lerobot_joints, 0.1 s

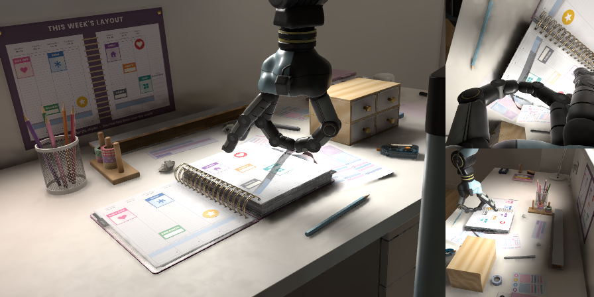R joints 38 75 -5 134 -15 -33 -43, 297 -211 79, 7 1 -100, 95 30 7, 0, tips 0 -14 158, 30 110 168, 0 6 159, -30 111 168. Torso joints 802. Base. Camera -101 385 361, 65 -68 -36, -74 -66 -9
{"j1.pos": 37.8, "j2.pos": 75.4, "j3.pos": -5.1, "j4.pos": 134.2, "j5.pos": -14.8, "j6.pos": -32.9, "j7.pos": -43.5, "grip.pos": 0, "thumb_x.pos": 0.0, "thumb_y.pos": -14.2, "thumb_z.pos": 157.6, "index_x.pos": 30.3, "index_y.pos": 110.5, "index_z.pos": 168.1, "middle_x.pos": 0.0, "middle_y.pos": 5.9, "middle_z.pos": 159.0, "ring_x.pos": -30.3, "ring_y.pos": 110.6, "ring_z.pos": 167.8, "t1.pos": 801.8, "forward.pos": 0.0, "left.pos": 0.0, "turn_left.pos": 0.0}

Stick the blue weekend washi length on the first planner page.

{"j1.pos": 38.4, "j2.pos": 77.3, "j3.pos": -5.4, "j4.pos": 132.1, "j5.pos": -15.3, "j6.pos": -32.9, "j7.pos": -43.5, "grip.pos": 0, "thumb_x.pos": 0.0, "thumb_y.pos": -13.1, "thumb_z.pos": 157.3, "index_x.pos": 30.3, "index_y.pos": 111.0, "index_z.pos": 167.3, "middle_x.pos": 0.0, "middle_y.pos": 4.3, "middle_z.pos": 158.8, "ring_x.pos": -30.3, "ring_y.pos": 110.6, "ring_z.pos": 167.8, "t1.pos": 801.8, "forward.pos": 0.0, "left.pos": 0.0, "turn_left.pos": 0.0}
